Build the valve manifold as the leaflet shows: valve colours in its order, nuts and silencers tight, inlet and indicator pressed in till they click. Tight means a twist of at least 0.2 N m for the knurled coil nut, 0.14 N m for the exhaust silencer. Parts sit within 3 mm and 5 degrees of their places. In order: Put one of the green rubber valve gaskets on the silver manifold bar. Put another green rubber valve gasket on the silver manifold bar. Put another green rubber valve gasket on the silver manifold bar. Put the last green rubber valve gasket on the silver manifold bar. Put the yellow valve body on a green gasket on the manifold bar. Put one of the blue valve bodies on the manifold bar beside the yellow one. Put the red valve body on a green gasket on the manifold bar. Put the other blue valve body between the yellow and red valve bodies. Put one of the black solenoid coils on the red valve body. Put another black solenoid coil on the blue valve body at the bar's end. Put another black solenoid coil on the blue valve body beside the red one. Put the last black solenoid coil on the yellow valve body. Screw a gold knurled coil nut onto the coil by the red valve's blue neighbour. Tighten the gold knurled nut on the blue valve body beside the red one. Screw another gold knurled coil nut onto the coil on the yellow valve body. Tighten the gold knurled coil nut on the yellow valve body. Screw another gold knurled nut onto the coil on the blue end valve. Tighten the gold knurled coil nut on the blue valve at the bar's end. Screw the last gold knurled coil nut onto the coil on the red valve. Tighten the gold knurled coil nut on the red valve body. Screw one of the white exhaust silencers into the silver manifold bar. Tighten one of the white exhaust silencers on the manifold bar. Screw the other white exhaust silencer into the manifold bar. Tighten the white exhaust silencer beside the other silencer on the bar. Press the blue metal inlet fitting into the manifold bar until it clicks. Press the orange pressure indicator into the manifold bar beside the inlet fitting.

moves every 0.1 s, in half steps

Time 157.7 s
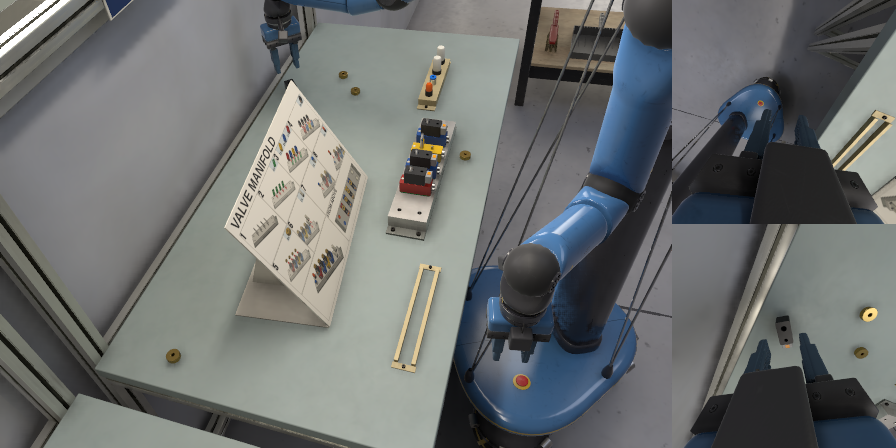C547 R445721596500600500593500537043e517653563 L553729374500600500401500512036e604690432

R500540500e500542500 L500540500e500540500
R500540500e500542500 L500540500e500542500
R500532500e501544498 L500532500e498542499
R500518500e503534500 L500518500e497532497
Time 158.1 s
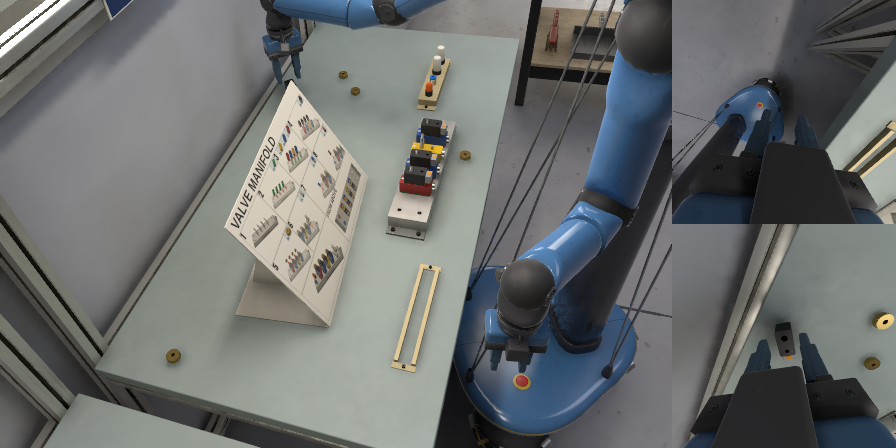C547 R445729596500600500593500537043e517662563 L553737374500600500401500512036e604699432

hold
R500498500
hold
hold
hold
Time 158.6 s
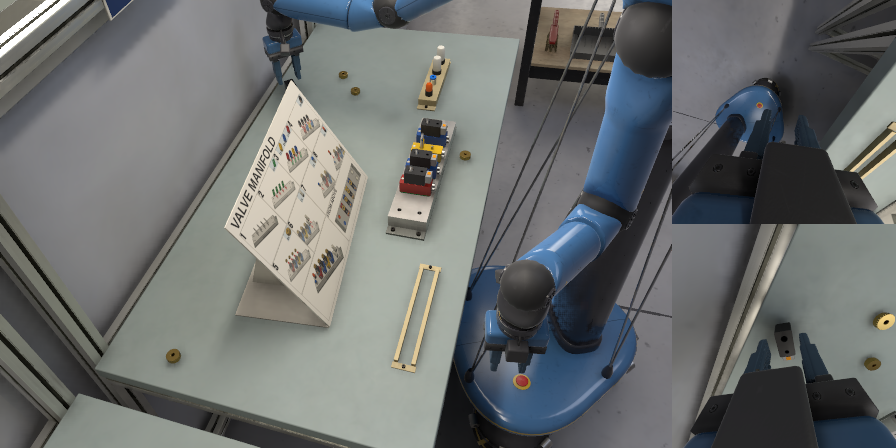C547 R445729596500600500593500537043e517664563 L553737374500600500401500512036e604701431

R500512500
R503524500
R503532500
R502534501
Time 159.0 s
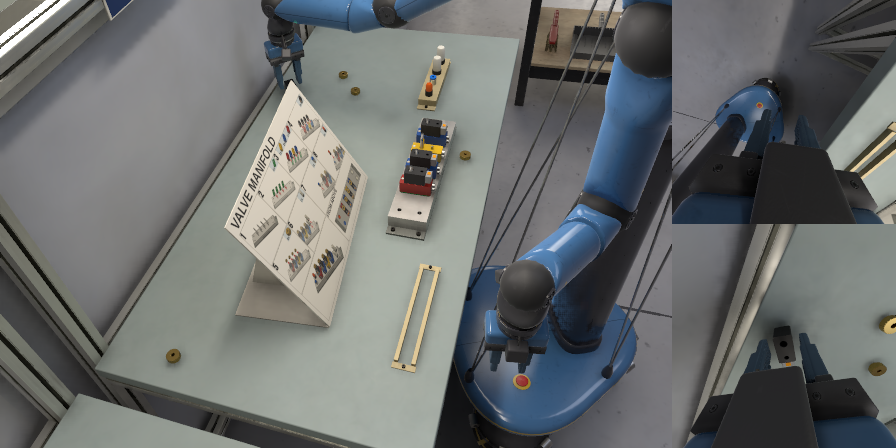C547 R445733596500600500593500537043e517663563 L553737374500600500401500512036e604701431

R500526500
R500518500
R498508499500498503500
hold
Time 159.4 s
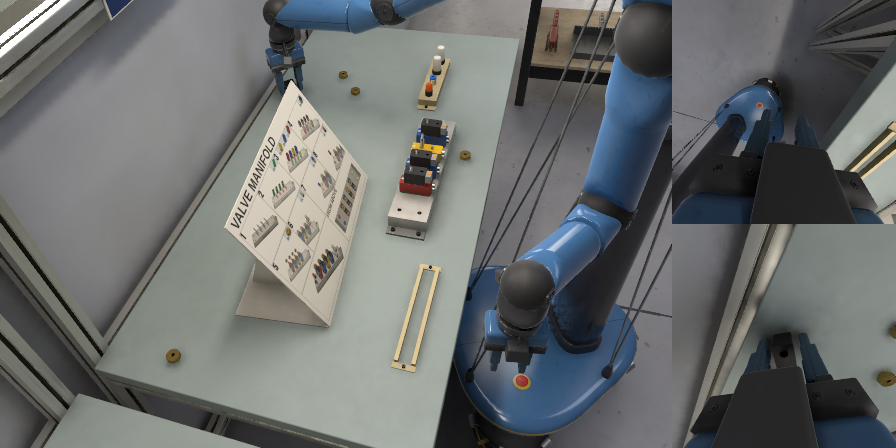C547 R445738596500600500593500537043e517662563 L553737374500600500401500512036e604701431

R502498501500500500500
R502498501500500500460
R500500500500500500460
R500502500500500500460
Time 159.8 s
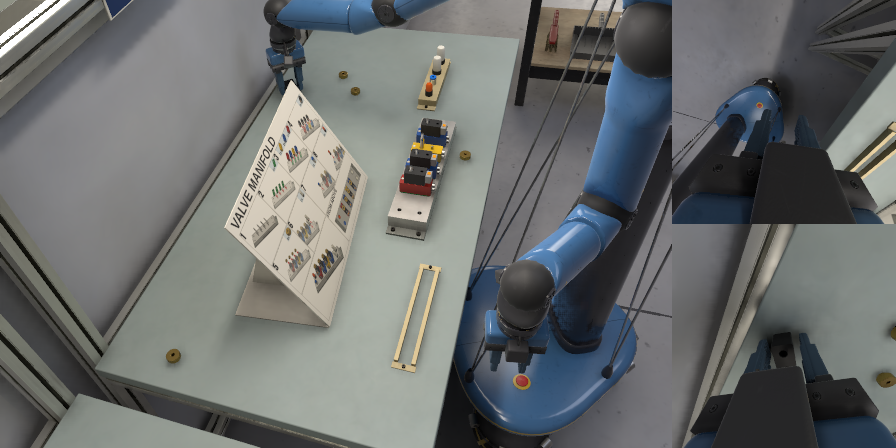C547 R446738596500600500593500538043e517663563 L553737374500600500401500512036e604701431

hold
R500500500500500500471
hold
hold
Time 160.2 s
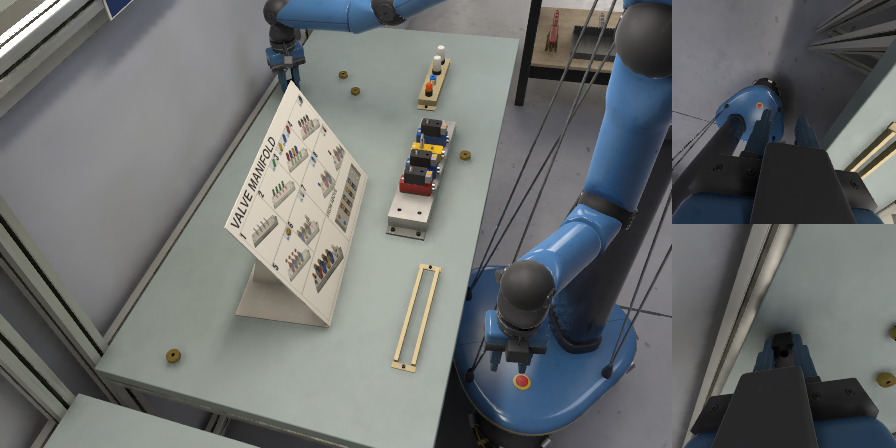C547 R445738596500600500593500538026e516662563 L553737374500600500401500512036e604701431

hold
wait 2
R501498498 L500496500
R501488498e500486500 L500486500e502486501
R500470500e497466500 L500470500e502470501
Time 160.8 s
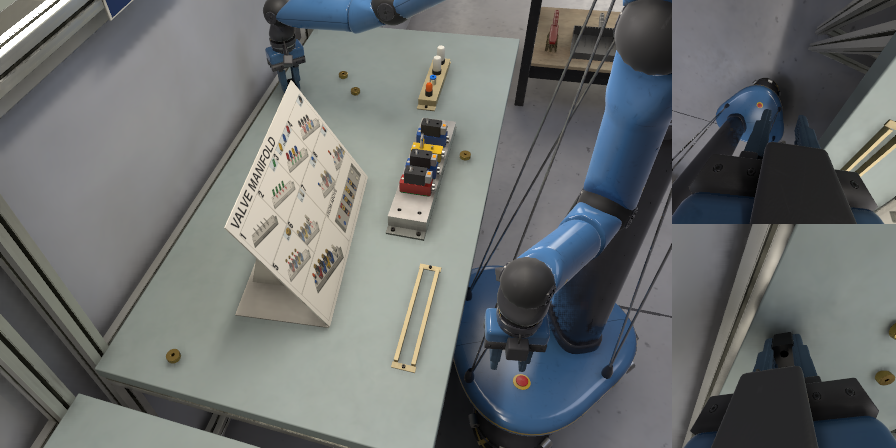C547 R445736596500600500593500538026e517662563 L553734374500600500401500512036e604700431

R499454502e499456502 L501458498e502460501
R501446498e501462498 L503450500e498458499
R501444498e501462498 L501448498e498458499
R501452498e500458500 L500456500e500458500
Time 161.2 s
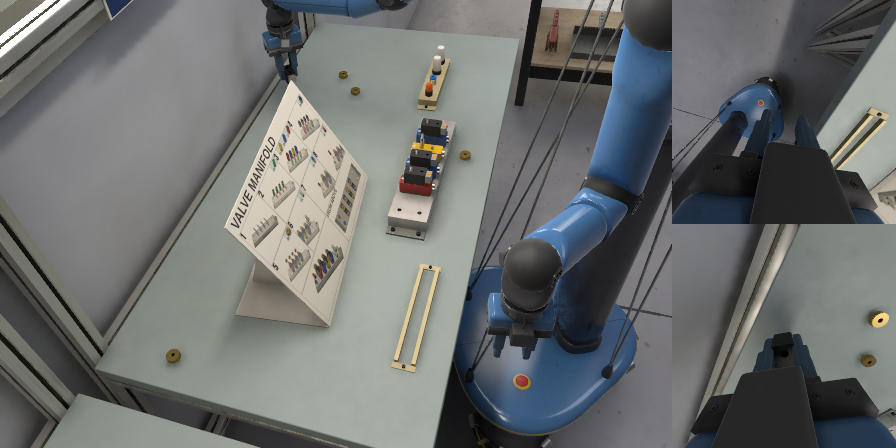C547 R445724596499600500593500538026e517653563 L553724374500600500401500512036e603691431

R502458501e499456502 L500458500e502458501
R500456500e500458500 L502458501e502458501
R500456500e500458500 L500456500e500458500
R501458498e499456502 L500460500e502458501
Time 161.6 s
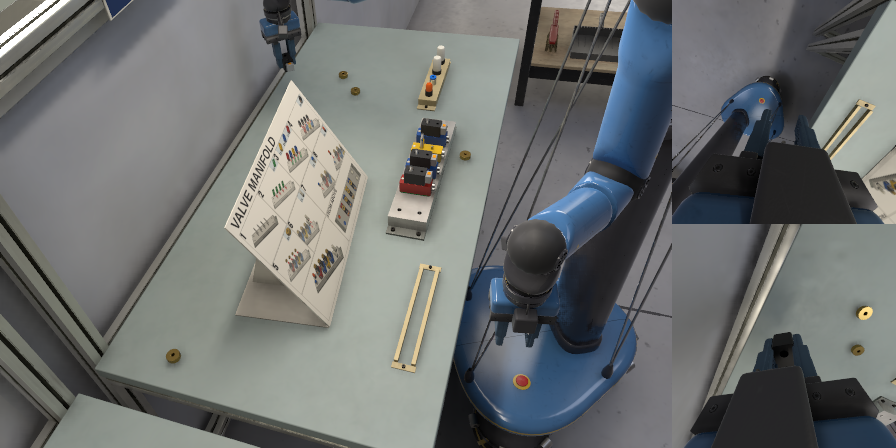C547 R445716596500600500593500538026e517644563 L553715374500600500401500512036e603681431

R502456501e499456502 L500458500e502458501
R500458500e499456502 L503460500e502458501
R500468500e496454502 L501470498e505458504
R501484498e496468502 L500486500e503474503
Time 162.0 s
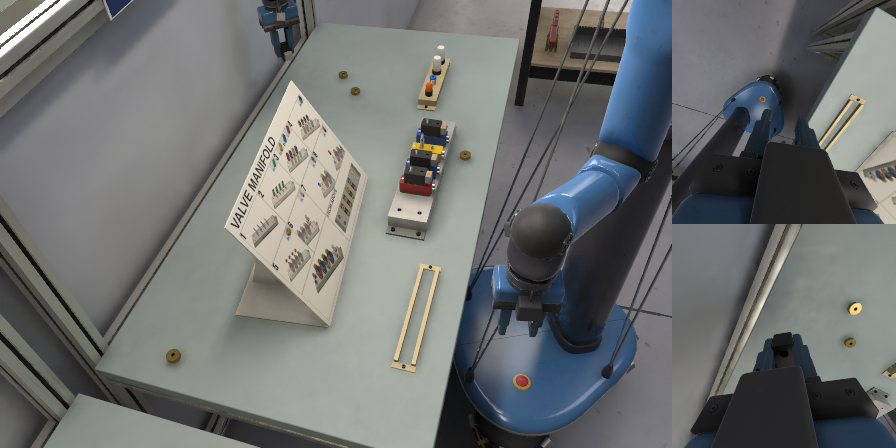C547 R445708596500600500593500538026e517634563 L553707374500600500401500512036e604672431

hold
hold
hold
hold
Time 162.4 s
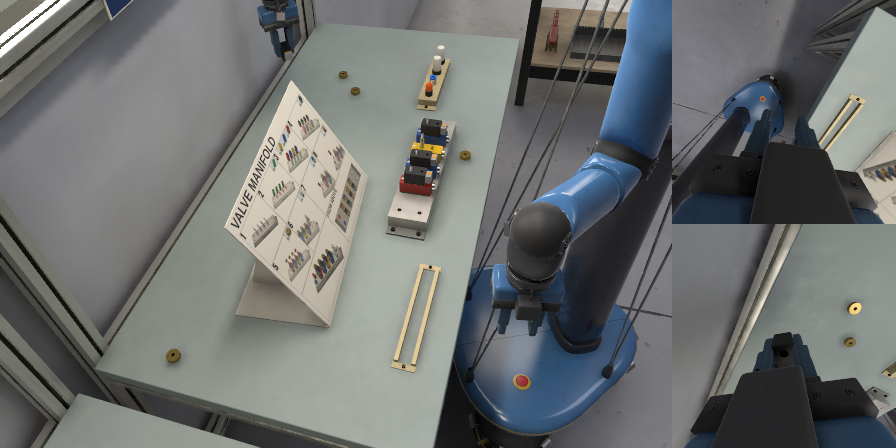C547 R445708596500600500593500538026e517632563 L553707374500600500401500512036e604671431

R514496486500496500500
R528496469500492500500
R547498450500488500500
R560496438500482500500
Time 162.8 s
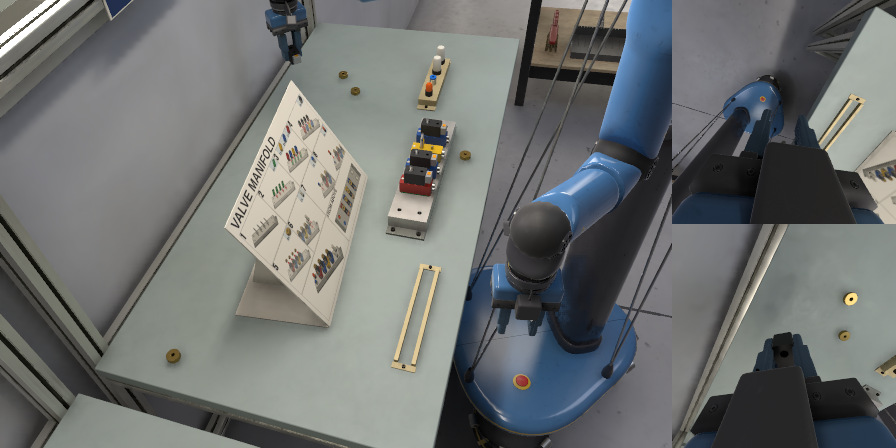C547 R453707588499600500590501544026e525644558 L553707374500600500401500512036e604671431

R569498427500480500500
R575498419500478497500
R580498413500476497500
R581500412498476499500
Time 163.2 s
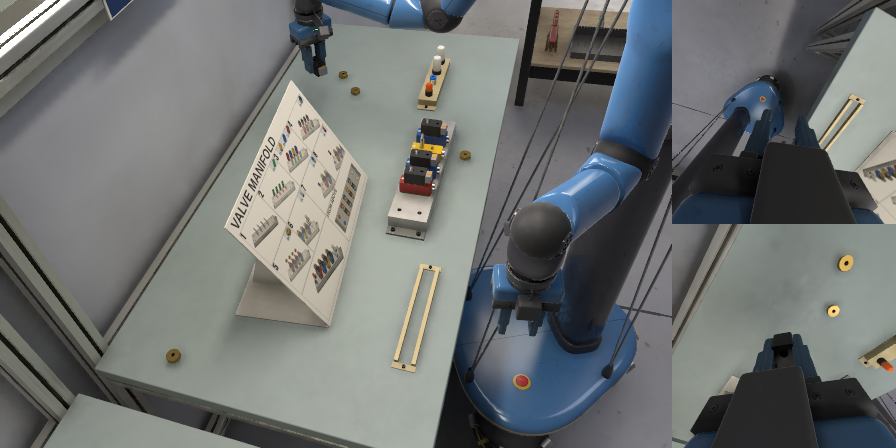C547 R469707571499600501581500559026e542660546 L553707374500600500401500512036e604671431

R581500412498476499500
R581498412498474499500
R581500412498474499500
R581500412500476497500
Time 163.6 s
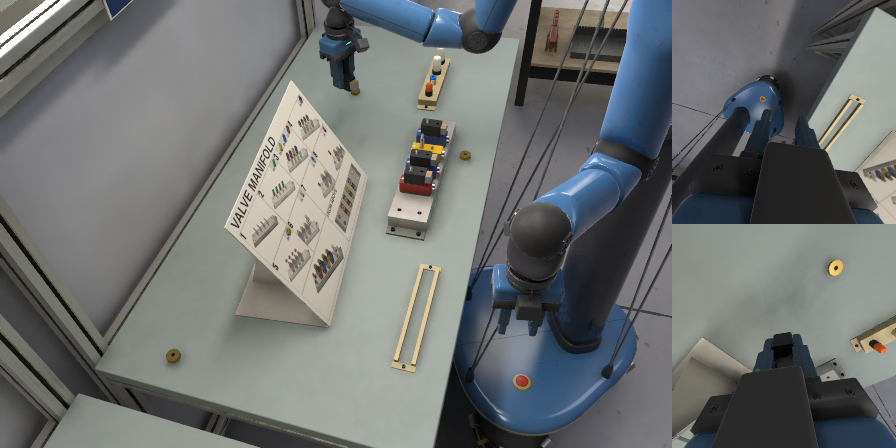C547 R487707551499600500568500573026e561668537 L553707374500600500401500512036e604671431

R581500412500476497500
R580500413498476499500
R580502413498476499500
R581502412498476499500
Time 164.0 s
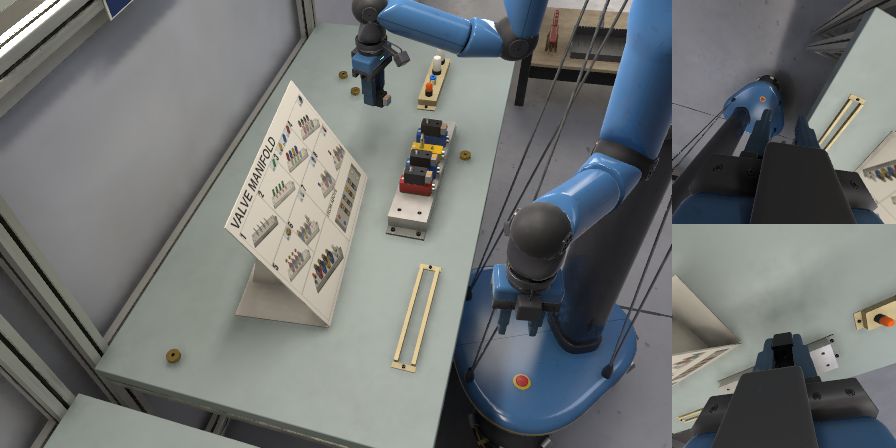C547 R505707532500600501554500584026e579671532 L553707374500600500401500512036e604671431

R581502412498476499500
R580504413498474499500
R576506418498476499500
R568506424498478499500
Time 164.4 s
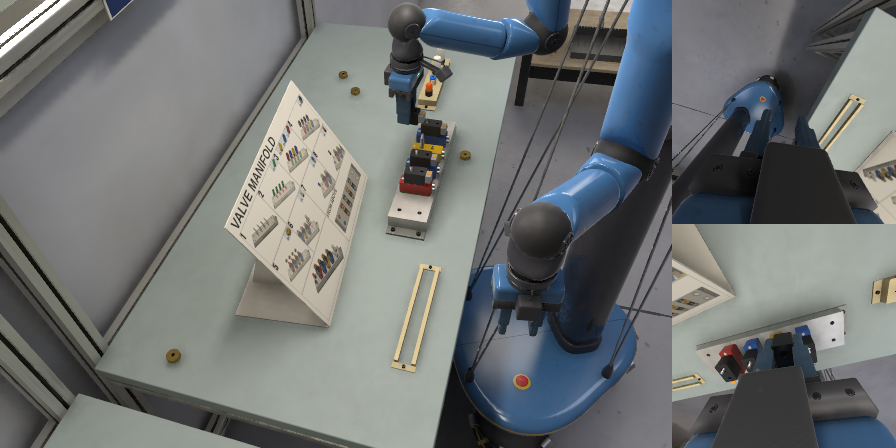C547 R522708514500600501538499593026e595671534 L553707374500600500401500512036e604671431

R554508441498484499500
R535510461498490499500
R518510478498494499500
hold
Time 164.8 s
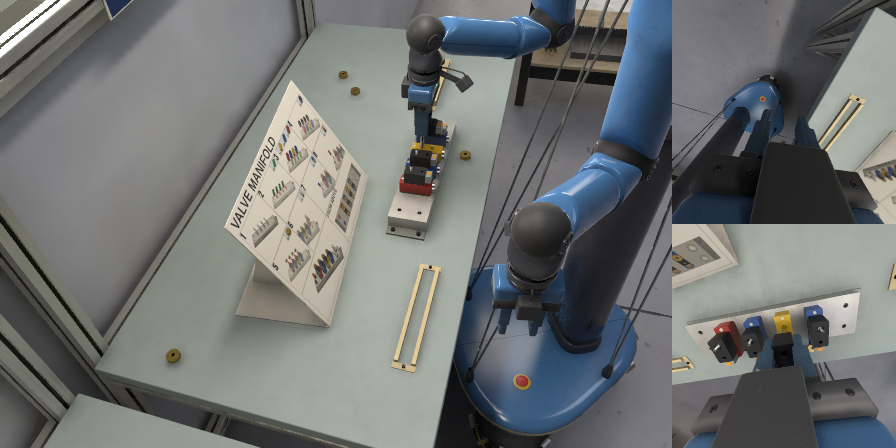C547 R529710507500600500531500595026e600670539 L553707374500600500401500512036e604671431

hold
hold
R500506500
R500514503500500503500
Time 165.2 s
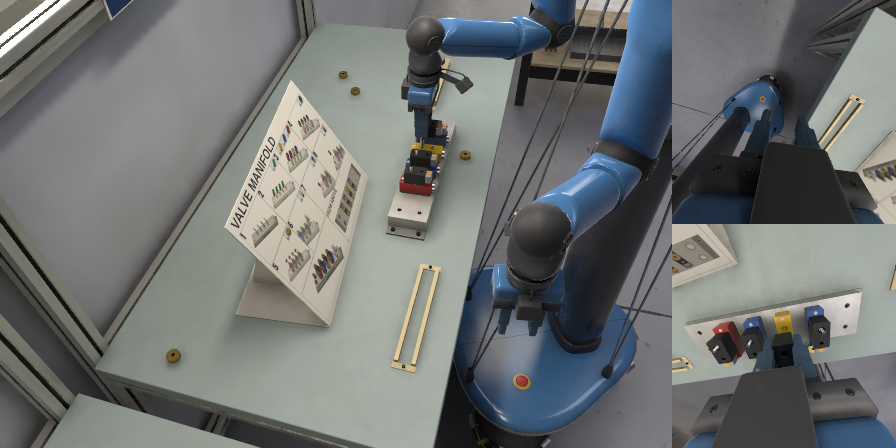C547 R529711507500600500531500595026e600670539 L553707374500600500401500512036e604671431

R500518503
R502516501
R500512500
R500510500
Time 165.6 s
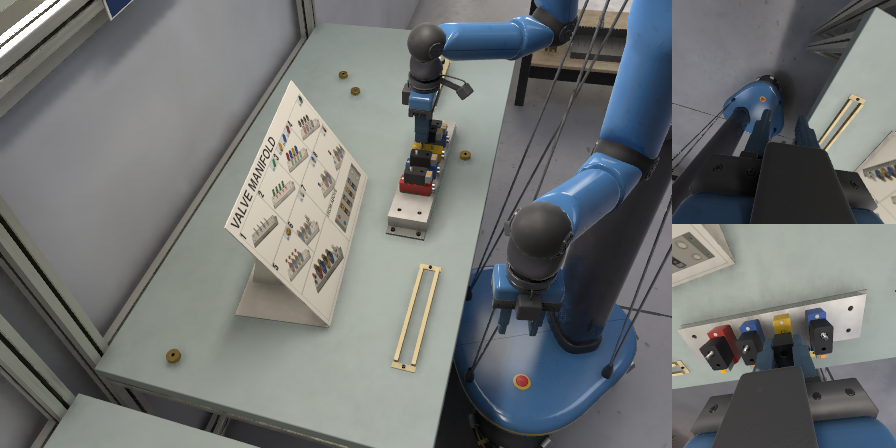C547 R529714507499600500531500595026e601669539 L553707374500600500401500512036e604671431

R500516500
R500524500
R500524500
R500520500
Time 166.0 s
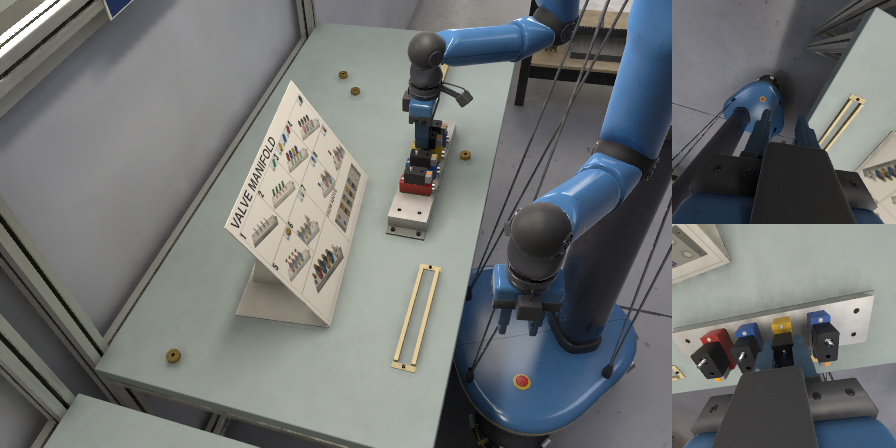C547 R529719507499600500531500595026e602669540 L553707374500600500401500512036e604671431

R500516500
R500512500
hold
hold
R498502499500500500510
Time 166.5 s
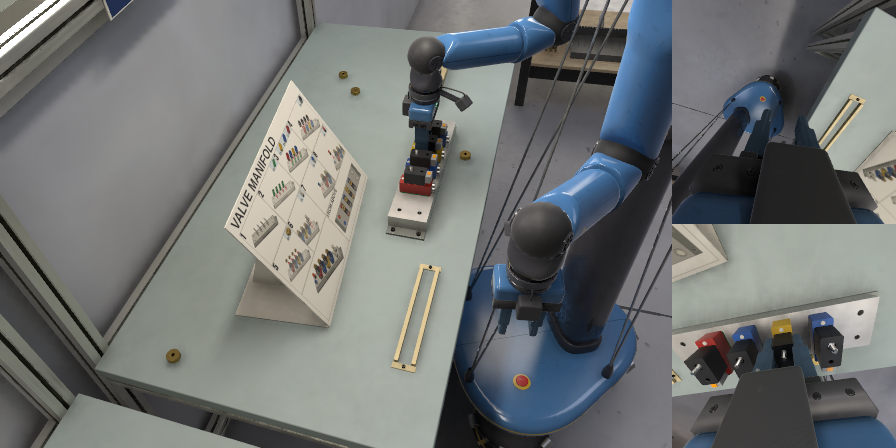C547 R529721507499600500531500595026e602669540 L553707374500600500401500512036e604671431

hold
hold
hold
R500498500
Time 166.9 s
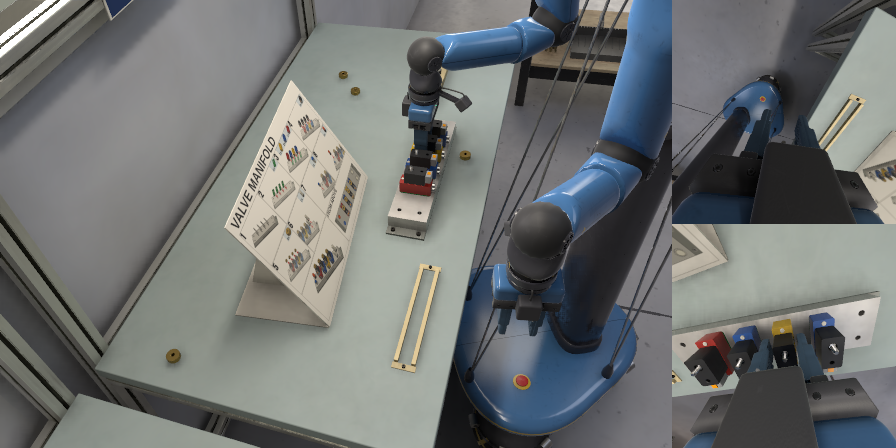C547 R529722507499600500531500595036e602669540 L553707374500600500401500512036e604671431

R502480501
R502464501500498500500
R503454503500492500500
R507452501500478500507
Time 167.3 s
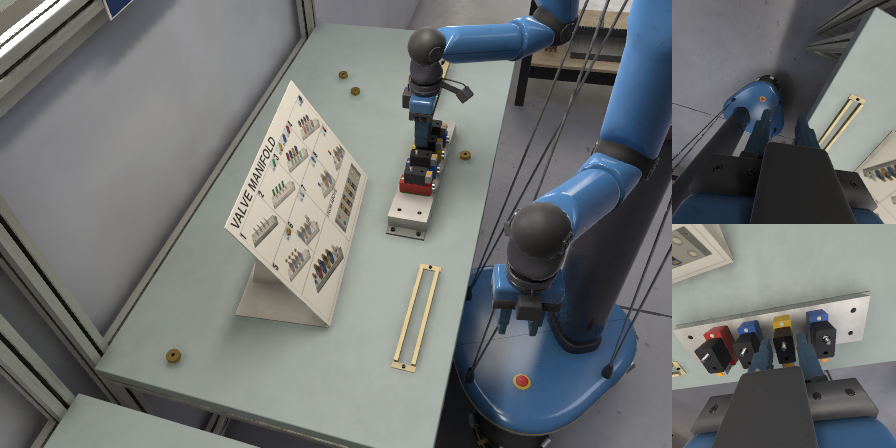C547 R529715507499600500528500596036e602669540 L553707374500600500401500512036e604671431

R517458504501450498500
R526466506501424498500
R532474508500410500500
R532482508500404500500
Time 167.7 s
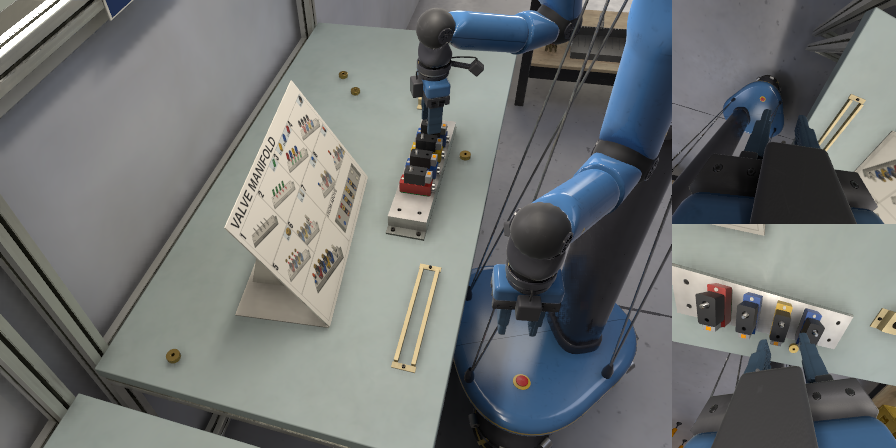C547 R534707508499600500477500597043e605668541 L553707374500600500401500512036e604671431

R535488508501402498500
R535490508501402498500
R532494508501404498500
R532498508500404500500
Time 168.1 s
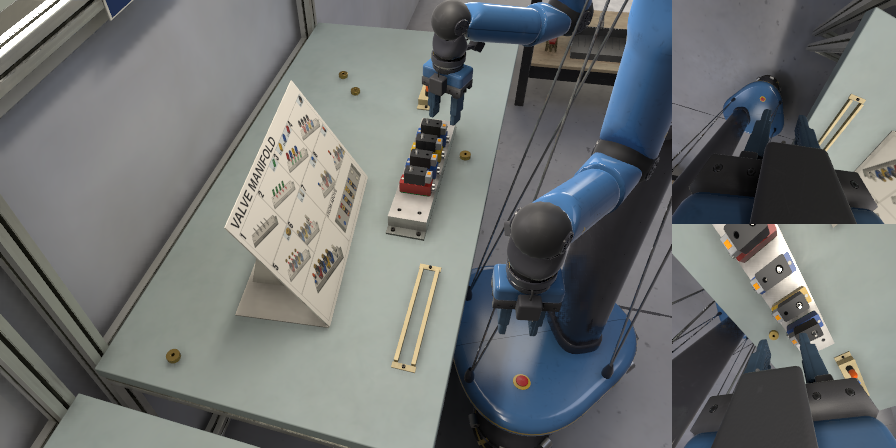C547 R542705510500600500417499556043e611666545 L553707374500600500401500512036e604671431

R532504508500402500500
R532510508500402500500
R532522508500402500500
R535536508501404498500
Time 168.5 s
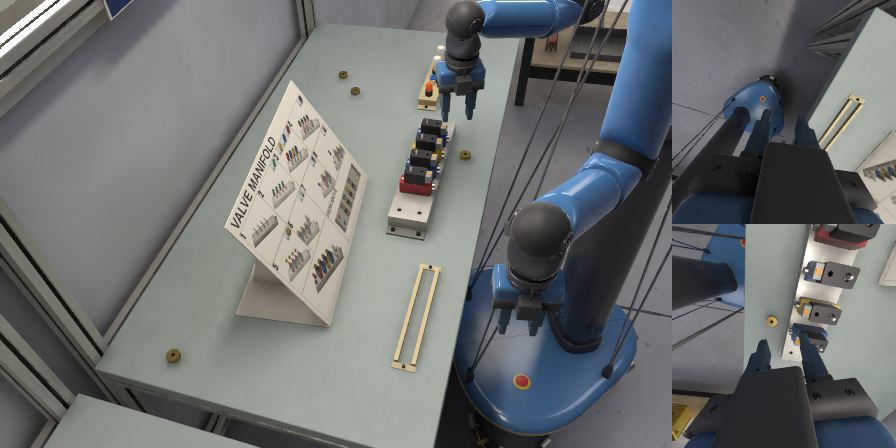C547 R548706512499600500400499494043e618663550 L553707374500600500401500512036e604671431

R530560507501412498500
R525582508500424500500
R517588504500446500500
R510580503500470500500
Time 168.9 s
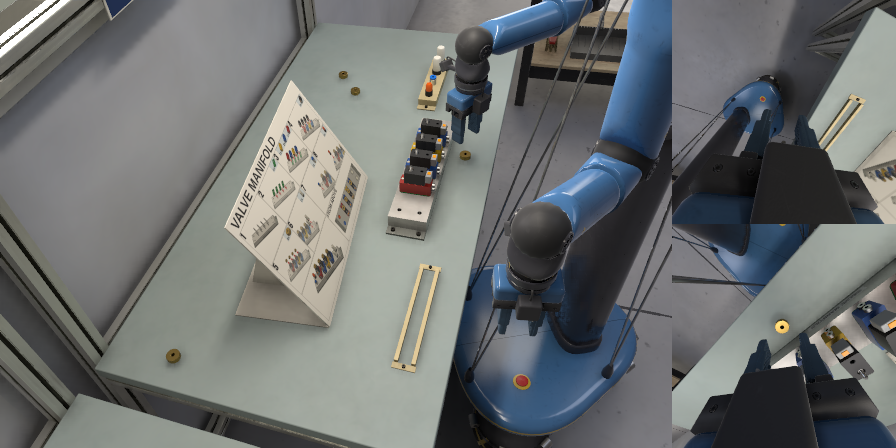C547 R554724513500600501425501434043e622660555 L553707374500600500401500512036e604671431

R504558501499488502500
R500536500
R500516500
R500504500500500500500
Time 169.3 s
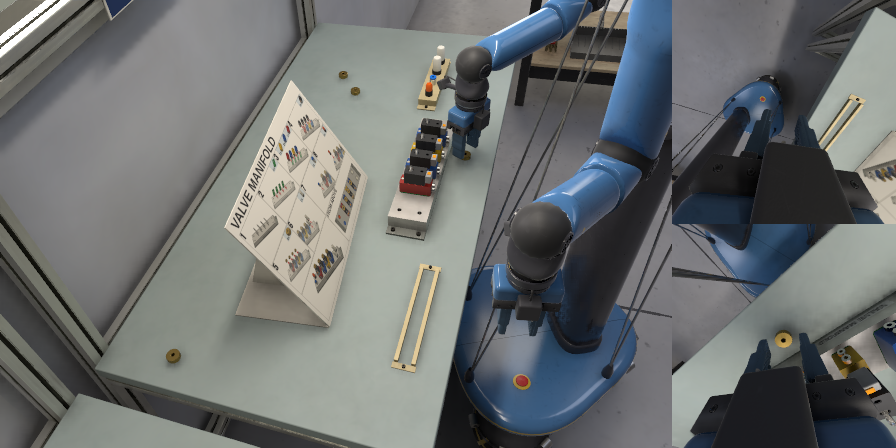C547 R555733514500600500428500430043e622660555 L553707374500600500401500512036e604671431

hold
hold
R500510500
R500522500
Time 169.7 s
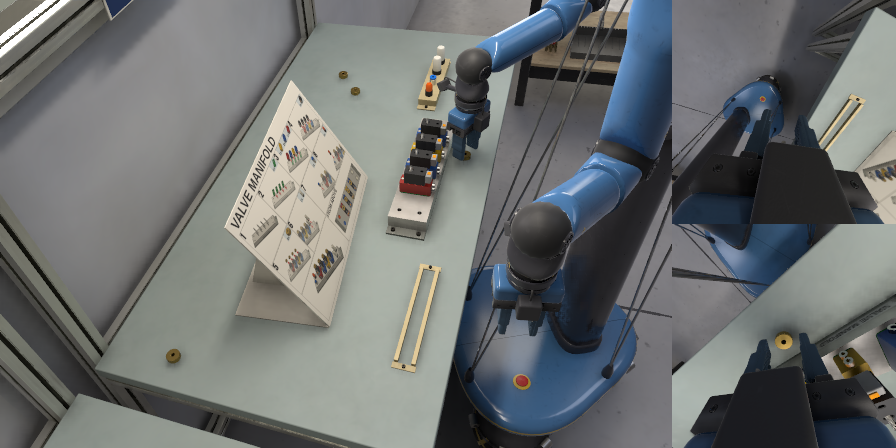C547 R555735514500600500428500430043e622660555 L553707374500600500401500512036e604671431

R501524498
R501518498500500500460
R502508501500500500460
R500502500500500500460
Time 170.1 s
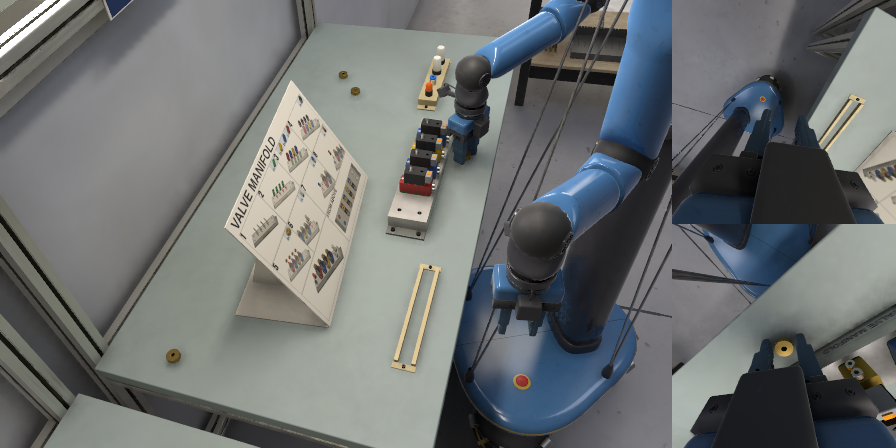C547 R555738514500600500428500430027e621660555 L553707374500600500401500512036e604671431

R500500500500500500465
hold
hold
R500496500
R500482500
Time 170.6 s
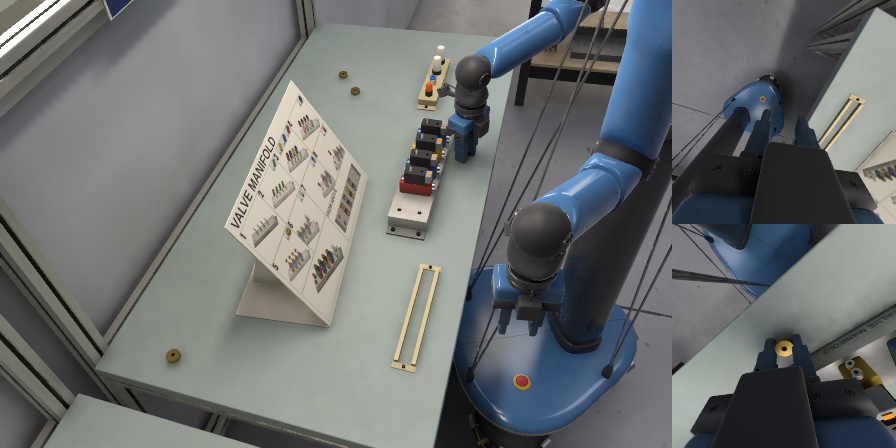C547 R555738514500600500428500430025e621660555 L553707374500600500401500512036e604671431

R498462499500498500500
R495434496500494500500
R486412491500486500500
R473406483500472500500
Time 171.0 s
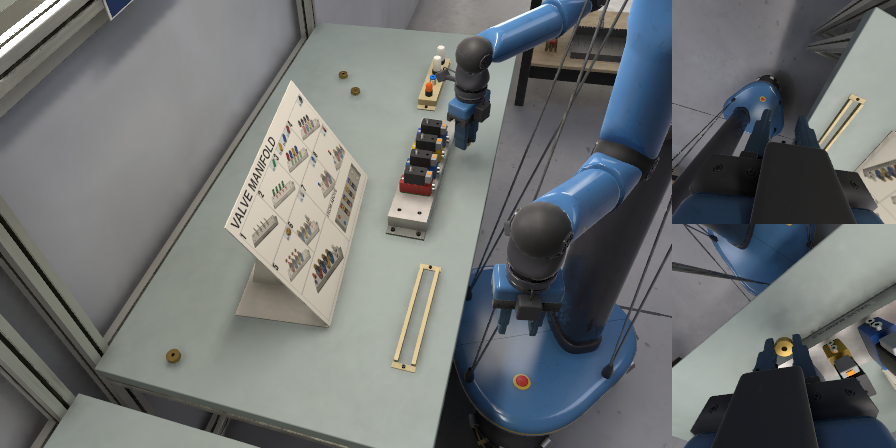C547 R554724513499600500432500426025e621660555 L553707374500600500401500512036e604671431

R455412473501456498500
R435432459501436498500
R422456450500422497500
R419474448498418499500
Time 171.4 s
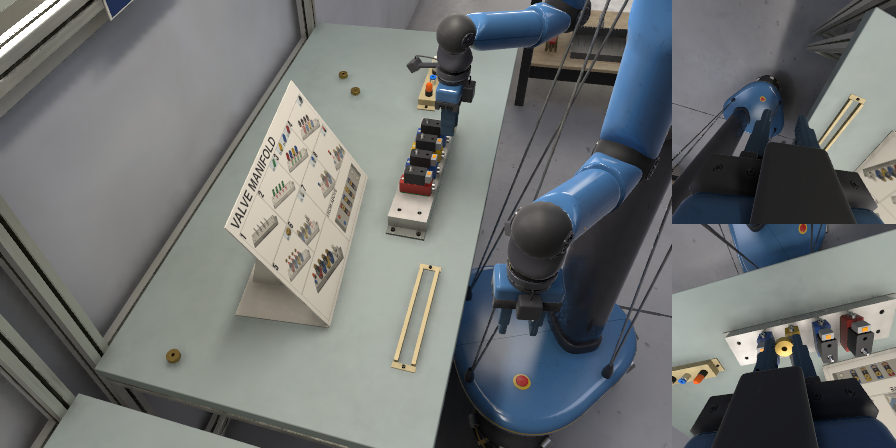C547 R541709504500600500472500404025e607667546 L553707374500600500401500512036e604671431

R422488450500422500500
R435498459500434500500
R450504469499450502500
R468508482499468502500
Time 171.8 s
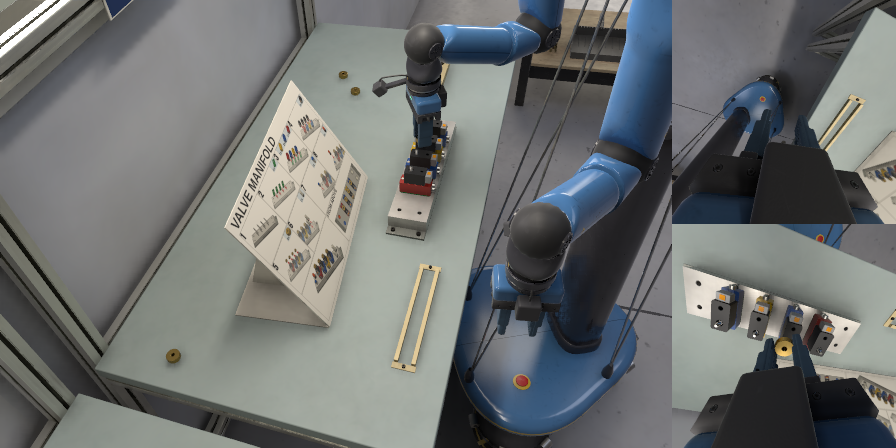C547 R526708495500600500521500402025e591671536 L553707374500600500401500512036e604671431

R485510490499482502500
R494508495499492502500
R498502499
hold
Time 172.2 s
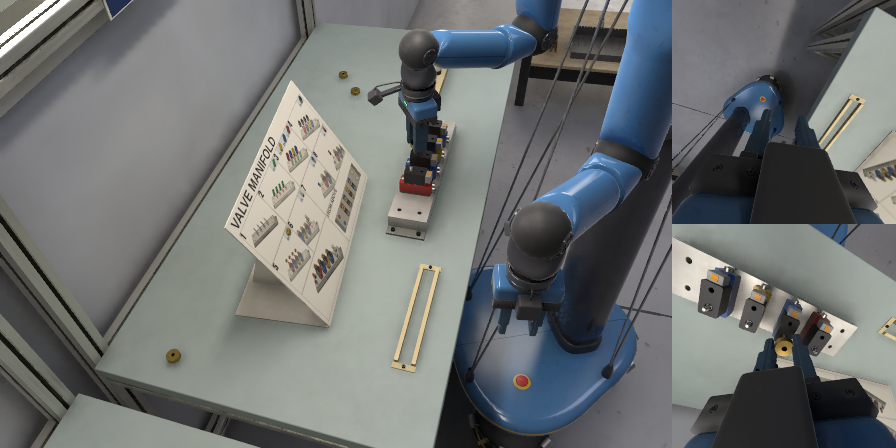C547 R524710494500600500530500405025e590671535 L553707374500600500401500512036e604671431

hold
R500508500
R502514501
R502516501
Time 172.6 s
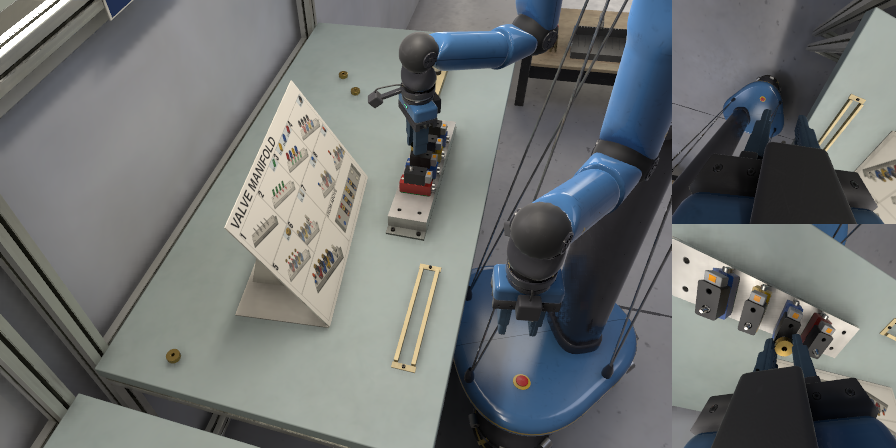C547 R524712494500600500530500405025e590671535 L553707374500600500401500512036e604671431

R500514500500508500500
R500508500500548500500
R500502500502594501500
R500502500500614500500
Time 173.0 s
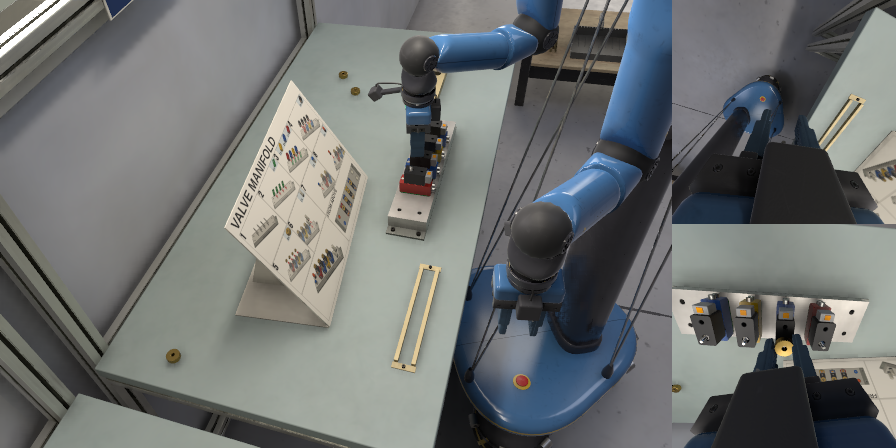C547 R524713494500600500483500401025e591671536 L553707374500600500401500512036e604671431

R500502500500616500500
R500502500500618500500
R500502500500618500500
R500502500500618500500
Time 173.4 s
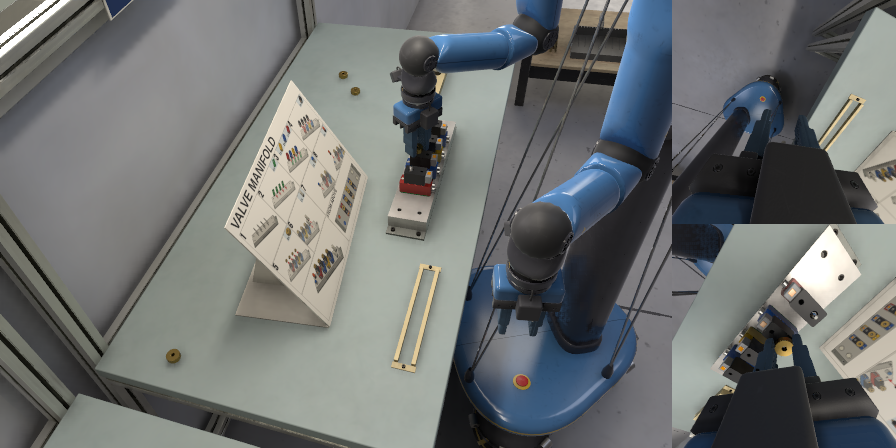C547 R524713494500600500413500451025e591671536 L553707374500600500401500512036e604671431

R500502500500616500500
R500502500500616500500
R500502500500618500500
R500502500500618500500
